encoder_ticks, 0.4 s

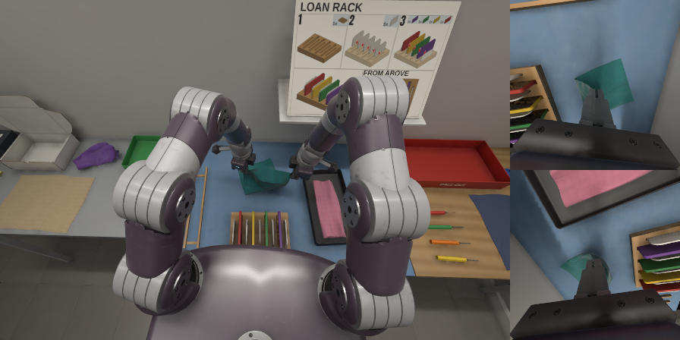R joints -8 40 13 107 31 14 -111, 457 -109 962, 11 14 -98, -99 4 -11, 2. L joints -14 36 35 81 0 22 -89, 485 85 937, 10 -2 -100, 97 -22 10, 2. Torso joints 813. Base. Head 5 57. Camera 13 5 1675, 54 4 -84, 8 -100 0
1962,2500,2200,3270,2405,2204,789,2,1892,2461,2444,2968,2049,2302,1034,2,813,0,0,2048,2100,2699

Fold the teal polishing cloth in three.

1885,2457,2129,3337,2197,2224,1057,0,1939,2326,2457,3077,2024,2305,1078,1,813,0,0,2048,2101,2699
